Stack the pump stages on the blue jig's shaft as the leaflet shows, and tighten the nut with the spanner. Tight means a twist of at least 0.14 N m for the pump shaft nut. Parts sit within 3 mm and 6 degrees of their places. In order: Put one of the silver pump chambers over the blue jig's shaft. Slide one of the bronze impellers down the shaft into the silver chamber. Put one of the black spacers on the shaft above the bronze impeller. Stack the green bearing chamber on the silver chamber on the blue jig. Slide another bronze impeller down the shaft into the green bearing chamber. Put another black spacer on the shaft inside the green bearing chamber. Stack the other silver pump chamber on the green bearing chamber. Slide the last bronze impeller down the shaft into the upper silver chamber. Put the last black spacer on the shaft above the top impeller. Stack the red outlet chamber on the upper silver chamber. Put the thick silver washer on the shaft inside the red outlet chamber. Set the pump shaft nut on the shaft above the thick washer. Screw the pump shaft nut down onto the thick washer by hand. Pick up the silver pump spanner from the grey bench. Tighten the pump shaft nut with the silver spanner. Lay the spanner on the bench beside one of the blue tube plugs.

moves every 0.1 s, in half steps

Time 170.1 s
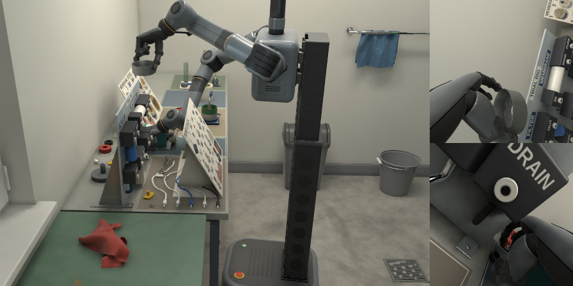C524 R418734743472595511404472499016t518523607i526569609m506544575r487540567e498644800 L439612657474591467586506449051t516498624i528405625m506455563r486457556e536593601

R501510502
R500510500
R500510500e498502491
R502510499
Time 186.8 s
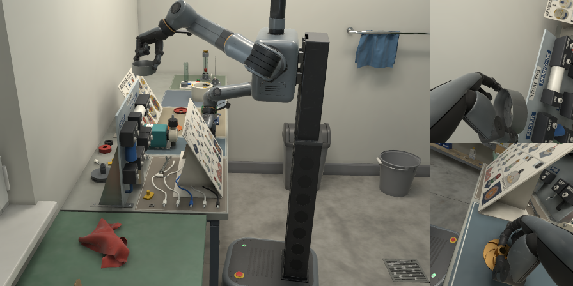C524 R496737775516599493458500409007t517529608i525561610m506544574r487540566e581674820 L439612657474591467586506449051t517498624i528405625m506455563r486457556e536593601

Rt500501499i500498498
Rt501504498i500495497m500500497r500500497
Rt501504498i499493497
Rt501503499i500495498m500500497r500500497
Rt501502500i500497499m500500497r500500497
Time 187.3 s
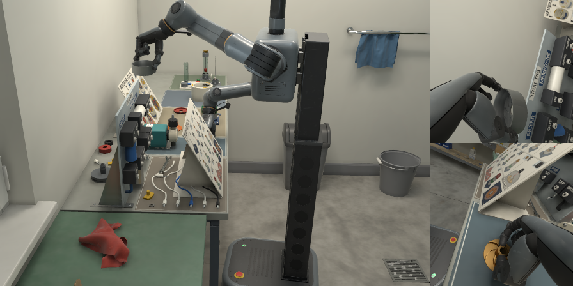C524 R496738775516599493458500409006t517529607i525560608m506544572r487540564e581674820 L439612657474591467586506449051t517498624i528405625m506455563r486457556e536593601

Rm500500497r500500497
R501500502m500500497r500500497
Rm500500497r500501498
hold
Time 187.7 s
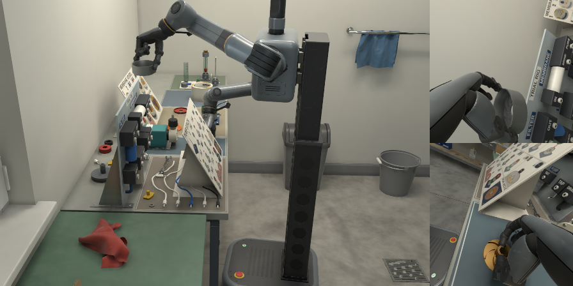C524 R496738775516599493458500409006t518529607i525560609m506544568r487540560e581674820 L439612657474591467586506449051t517498624i528405625m506455563r486457556e536593601

R500494500
R500480500m500500499r500501499
R498464501
R494450502e500496506
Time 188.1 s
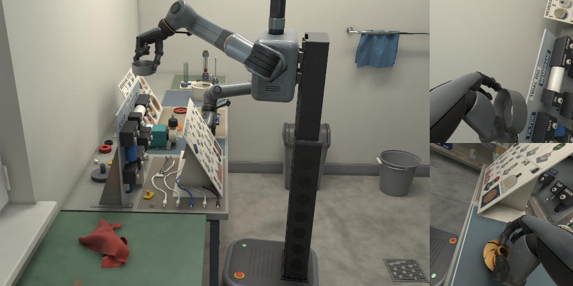C524 R496735775516599493458500409006t518529607i525560609m506544567r487541559e582673821 L439612657474591467586506449051t517498624i528405625m506455563r486457556e536593601

R483432507500504500500t500503499i500496499e491498508
R465414512499508498500t500504498i499495498m500501499r500501499e478496514
R452402518499512498500t501505498m500501498r500501498e464496516
R443398520500516500500i500494497
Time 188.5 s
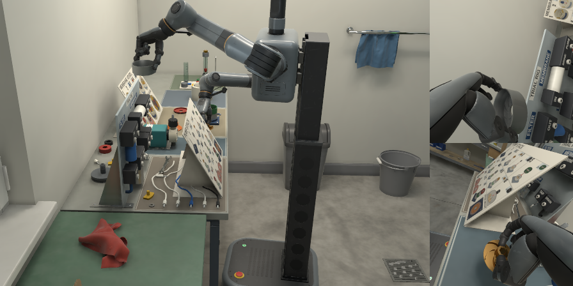C524 R489716777515599492453500412006t517529607i525560609m506545565r487543558e578672824 L439612657474591467586506449051t517498624i528405625m506455563r486457556e536593601

R440396523502518499500t501506498m500500498
R440394523500520500500t501507497i499493496
R440394523500522500500
R440394523500524500500t501508497i499492496
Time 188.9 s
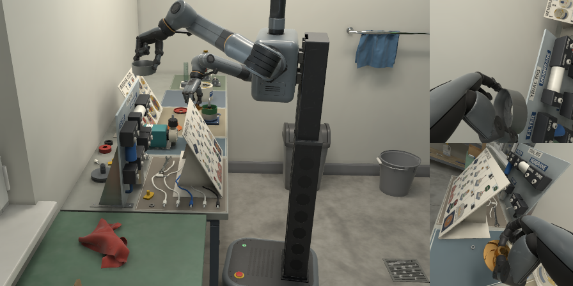C524 R476693782514599490440501420006t517530607i525560609m506545564r486543557e565670828 L439612657474591467586506449051t517498624i528405625m506455563r486457556e536593601

R440394523500524500500r500500499
R440394523500524500500
R439394522500522500500e420474509
R439394524500520500500
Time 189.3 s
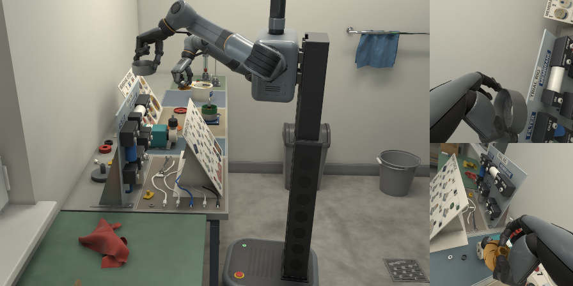C524 R463669787512599488426501432006t517530607i525560609m506545563r486543556e549665831 L439612657474591467586506449051t517498624i528405625m506455563r486457556e536593601

R442400522500516500500
R449408518500514500500
R461428516500510500500
R475452511500506500500
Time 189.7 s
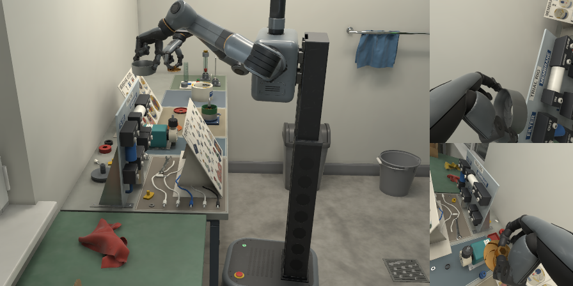C524 R452650791511598487420501440006t517530607i525560609m506545563r486543556e534656833 L438612657474591467586506449051t517498624i528405625m506455563r486457556e536593601

R487474506
hold
hold
hold
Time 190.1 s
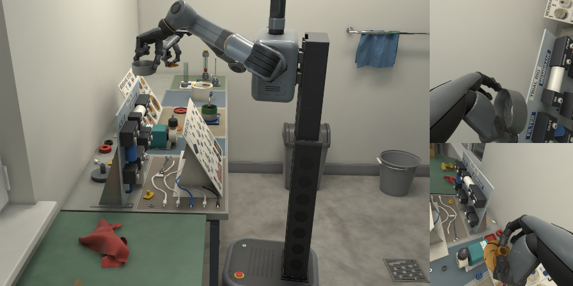C524 R450646792511598487419501441006t517530607i525560609m506545563r486543556e531654833 L439612657474591467586506449051t517498624i528405625m506455563r486457556e536593601

hold
B499500501
B495500508
B487500520
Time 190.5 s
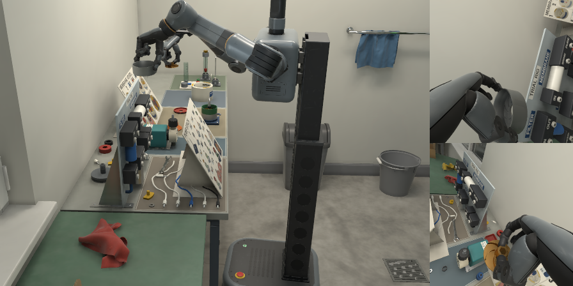C524 R450647791511598487419501441006t517530607i525560609m506545563r486543556e532654832 L439612656474591467586506449051t517498624i528405625m506455563r486457556e537593601

R505496496 L506496498 B477499536
L512494493 B468499550
B462498561
R509494496 B457497567
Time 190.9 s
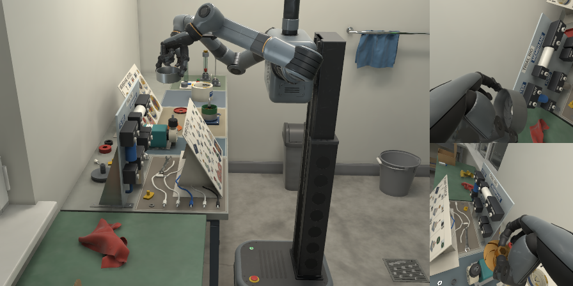C524 R456646768513598489430501428006t517530607i525560609m506545563r486543556e529654824 L467612633480591463593506464051t517498624i528405625m506455563r486457556e567593596

R503498501 L506496501 B453497572
R499500503 B452497572
B454497570
Rt502508498i499491496 B457497567
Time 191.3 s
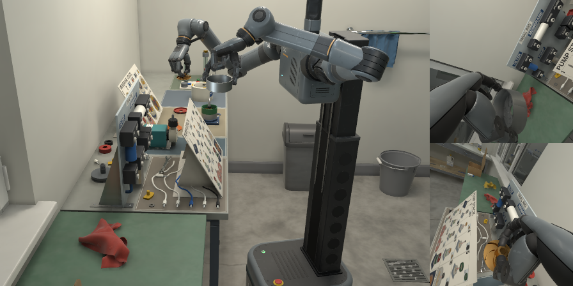C524 R469646740515598492447501415006t517530607i525560609m506545563r486543556e528654811 L510612611488591459599506485051t517498624i528405625m506455563r486457556e615593596

B461497558
B468498547
B476499533
R493502506 L491500506 B486499519
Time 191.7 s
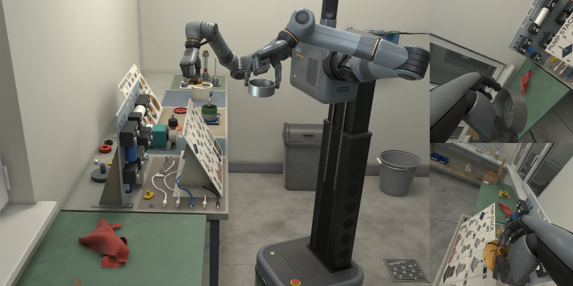C524 R481646725516599494459501409006t517530608i525559610m506545563r486543556e529654802 L539612603494591458600507499051t517498624i528405625m506455563r486457556e649593603

B494499507
R493504503 L488500502 B496499494
B491499481
B483500468
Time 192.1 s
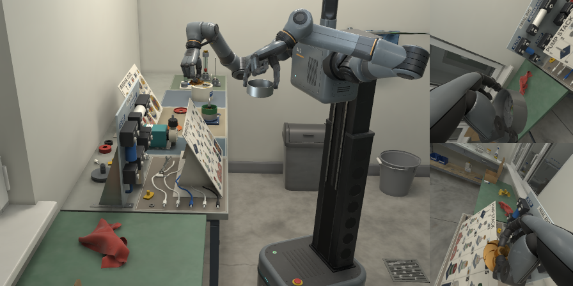C524 R482647729517598494457502410006t517530608i525559610m506545563r486543556e533654804 L536613606493591459600505496051t517498624i528405625m506455563r486457556e650593604

R510494508 L510492508 B477500455
R513492511499502502500 B471501444
B466502434
L499498503 B463502426
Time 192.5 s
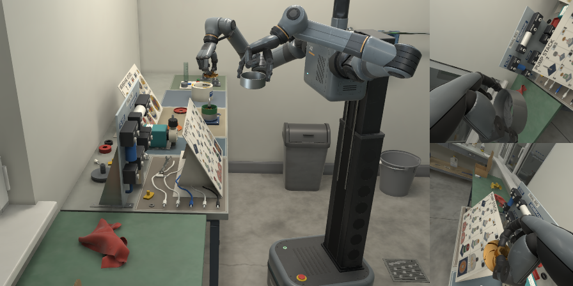C524 R496646753515599491444501417006t517530608i525559610m506545563r486543556e558654820 L532612623487591460598506482051t517498624i528405625m506455563r486457556e643593605

R498500501 B461503422
B459503419
L504498500 B458503418
R507496500t503508497 B459503421
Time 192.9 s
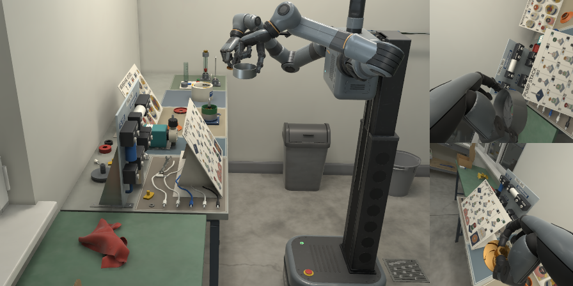C524 R526647790512598487425501434006t517530608i525559610m506545563r486543556e598654837 L528612655477591464590506458051t517498624i528405625m506455563r486457556e631593608

B461503425
B464503431
B468503440
B473502450
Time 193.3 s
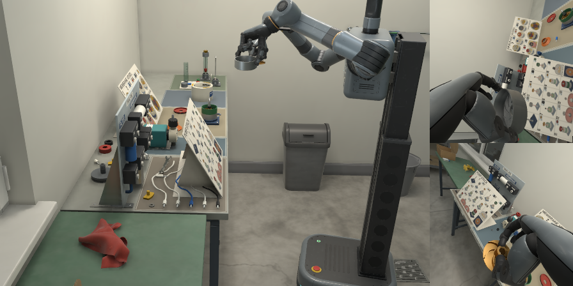C524 R556646813509599485413501451006t518529608i525559610m506545563r486543556e637654845 L530612680471591470580506440051t517498624i528405625m506455563r486457556e621593614

R497500497 L500498497 B479502462
B485501474
R494500498 L497500497 B491501486
R493500496 L495502496 B499501497
